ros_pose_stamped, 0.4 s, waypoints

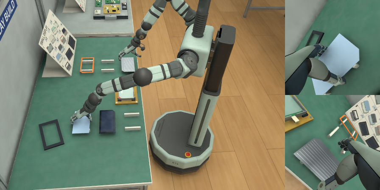R 462 -19 876, -14 -6 -99, 91 38 -15, 81, tips 13 -31 89, 17 109 90, 3 111 91, -11 111 88. L 548 524 822, -13 -5 -99, -92 -36 14, 81, tips 9 -8 106, 18 -108 92, 3 -107 94, -10 -107 91. Base. Camera 17 1337 2004, 17 -67 -72, -96 -29 4
right_pose: {position: {x: 0.4621, y: -0.0195, z: 0.8758}, orientation: {x: -0.553, y: -0.829, z: 0.064, w: 0.041}}
right_gripper: {position: 0.0806}
right_thumb: {thumb_x: 0.0126, thumb_y: -0.0310, thumb_z: 0.0886}
right_index: {index_x: 0.0173, index_y: 0.1095, index_z: 0.0895}
right_middle: {middle_x: 0.0033, middle_y: 0.1108, middle_z: 0.0911}
right_ring: {ring_x: -0.0107, ring_y: 0.1108, ring_z: 0.0875}
left_pose: {position: {x: 0.5477, y: 0.5236, z: 0.8221}, orientation: {x: 0.823, y: -0.563, z: -0.039, w: 0.058}}
left_gripper: {position: 0.0806}
left_thumb: {thumb_x: 0.0091, thumb_y: -0.0079, thumb_z: 0.1062}
left_index: {index_x: 0.0184, index_y: -0.1076, index_z: 0.0920}
left_middle: {middle_x: 0.0033, middle_y: -0.1070, middle_z: 0.0938}
left_ring: {ring_x: -0.0105, ring_y: -0.1072, ring_z: 0.0908}
base: {forward: 0.0000, left: 0.0000, turn_left: 0.000}

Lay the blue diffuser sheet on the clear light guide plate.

right_pose: {position: {x: 0.4622, y: -0.0195, z: 0.8758}, orientation: {x: -0.553, y: -0.830, z: 0.063, w: 0.041}}
right_thumb: {thumb_x: 0.0125, thumb_y: -0.0309, thumb_z: 0.0894}
right_index: {index_x: 0.0179, index_y: 0.1092, index_z: 0.0898}
right_middle: {middle_x: 0.0033, middle_y: 0.1110, middle_z: 0.0910}
right_ring: {ring_x: -0.0106, ring_y: 0.1110, ring_z: 0.0874}
left_pose: {position: {x: 0.5470, y: 0.5236, z: 0.8286}, orientation: {x: 0.823, y: -0.563, z: -0.039, w: 0.058}}
left_gripper: {position: 0.0719}
left_thumb: {thumb_x: 0.0011, thumb_y: -0.0128, thumb_z: 0.1052}
left_index: {index_x: 0.0183, index_y: -0.1063, index_z: 0.0933}
left_middle: {middle_x: 0.0033, middle_y: -0.1062, middle_z: 0.0946}
left_ring: {ring_x: -0.0105, ring_y: -0.1069, ring_z: 0.0910}
